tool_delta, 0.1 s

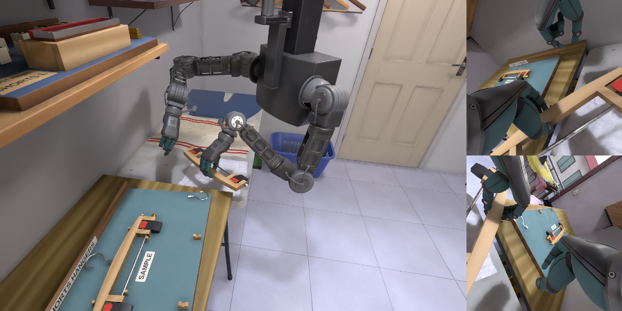R -241 563 855, -39 92 -4, 20 4 -98, 11, tips 15 29 124, 15 65 125, 7 44 74, -10 40 66. L -67 630 820, -3 100 2, 74 1 68, 23, tips 16 -27 124, 21 -65 125, 5 -64 125, -13 -63 122. Base. Camera 1500, 2 56 83, 100 -4 0

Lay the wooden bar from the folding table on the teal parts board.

R500500500500500500499t500500500i500500499m500500500r500500500 L498482487499501529485t501465485i499519493m500510496r501505498 B500500500
